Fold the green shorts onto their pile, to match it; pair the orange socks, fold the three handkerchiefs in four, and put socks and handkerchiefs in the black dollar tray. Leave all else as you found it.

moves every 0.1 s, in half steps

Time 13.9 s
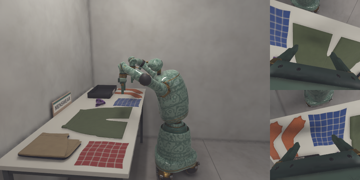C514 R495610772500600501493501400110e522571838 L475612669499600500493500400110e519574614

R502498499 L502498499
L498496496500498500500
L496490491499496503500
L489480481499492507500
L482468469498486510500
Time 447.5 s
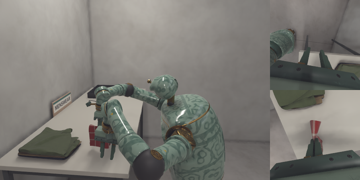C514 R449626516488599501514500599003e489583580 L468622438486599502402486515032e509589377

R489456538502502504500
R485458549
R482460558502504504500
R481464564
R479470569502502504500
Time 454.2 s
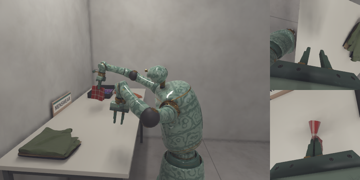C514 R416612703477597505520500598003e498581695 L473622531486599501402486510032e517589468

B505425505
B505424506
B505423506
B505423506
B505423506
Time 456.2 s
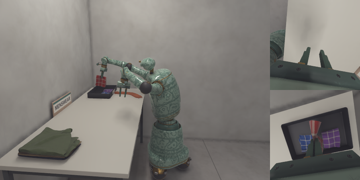C514 R402612837477597503512500599003e484581837 L472622670486599500401486502032e521589612

B503455503
B503459503
B502463503
B502467502
B502471502
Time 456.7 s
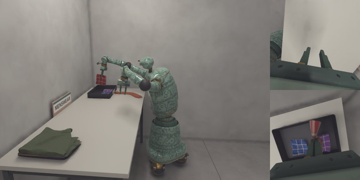C514 R399612855477597503511500599003e482581857 L471622689486599500401486501032e520589632

B501476502
B501480502
B501485501
B501489501
B500494500
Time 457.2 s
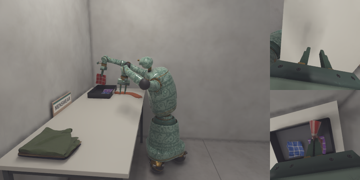C514 R398612863477597502511500599003e480581866 L471622697486599500401486501032e520589641

hold
hold
hold
hold
hold
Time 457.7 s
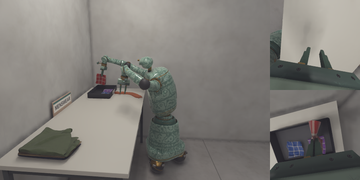C514 R398612863477597502511500599003e480581867 L471622697486599500401486501032e520589642

hold
hold
hold
hold
hold
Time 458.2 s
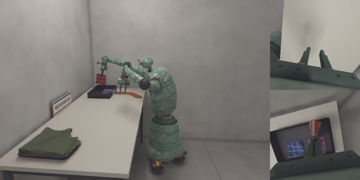C514 R398612863477597502511500599003e480581867 L471622697486599500401486501032e520589642

hold
hold
hold
hold
hold
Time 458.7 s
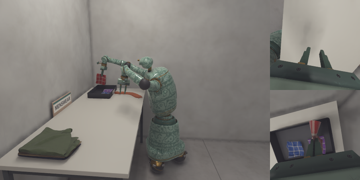C514 R398612863477597502511500599003e480581867 L471622697486599500401486501032e520589642

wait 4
R501500502
R502500505
R504502509501500497500
R504504514503500497500
R503508516503500497500
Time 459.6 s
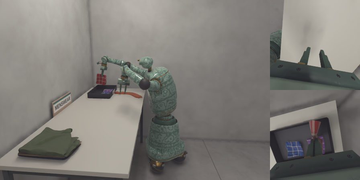C514 R398613865478597503511499599003e480581866 L471622697486599500401486501032e520589642

R503510521503500497500
R504514524505500496500
R504516524506500493500
R504520524506500493500
R505524522506500493500
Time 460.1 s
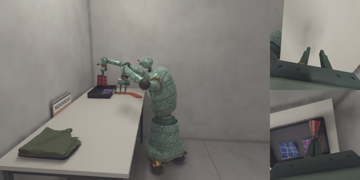C514 R399617870483598507511495599003e478583865 L471622697486599500401486501032e520589642

R505528522508500494500
R504530518510500493500
R502532514512500492500
R502534510513500494500
R502534505514500496500
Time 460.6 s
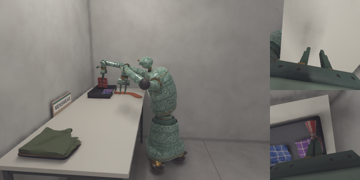C514 R400626875489598516510485598003e477586864 L471622697486599500401486501032e520589642

R500534500514500498500
R499532492515500500500
R499530487517500499500
R499526483514500498500
R499522478513500499500
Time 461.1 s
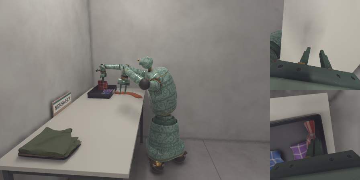C514 R399635873491595529510472595003e476589865 L471622697486599500401486501032e520589642

R497518473511500500500
R496516471508500499500
R497516469508500499500
R498518470511500500500
R498518470511500500500
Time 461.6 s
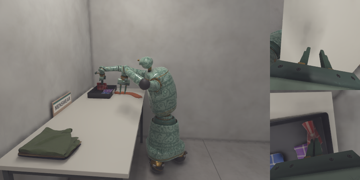C514 R398640865492592538510463592003e474591860 L471622697486599500401486501032e520589642

R497518473508500499500
R497520473506500499500
R497522475506500499500
R497520475509498500500
R497520475509498500500
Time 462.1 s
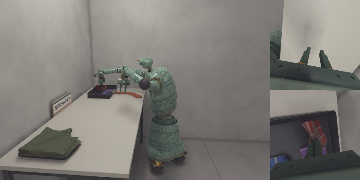C514 R397646858492589545509456589003e471594854 L471622697486599500401486501032e520589642

R498522472508500499500
R498522472508500499500
R497520473509500500500
R497518475509500500500
R498516477508500499500
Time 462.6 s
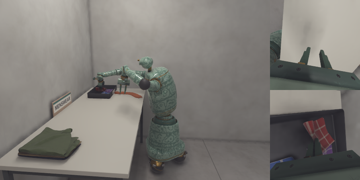C514 R396652851493586551509449586003e469598846 L471622697486599500401486501032e520589642

R498516477506500499500
R499514478506500499500
R498510481504500500500
R499508487504500500500
R500508489
